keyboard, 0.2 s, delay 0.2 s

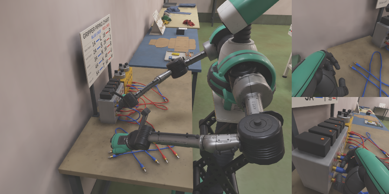R -160 716 1042, -48 85 21, 19 -14 97, 7, tips 18 31 107, 18 62 108, 7 44 70, -10 41 62, -21 39 58. L -85 638 655, 10 87 49, 98 1 -21, 13, tips 18 -27 106, 17 -67 108, 6 -43 74, -10 -40 66, -22 -39 59. Base. Camera 818, 0 53 85, 100 0 0

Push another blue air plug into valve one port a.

R> d2 s1 q1 j1 middle 0 0 1 ring -1 0 2
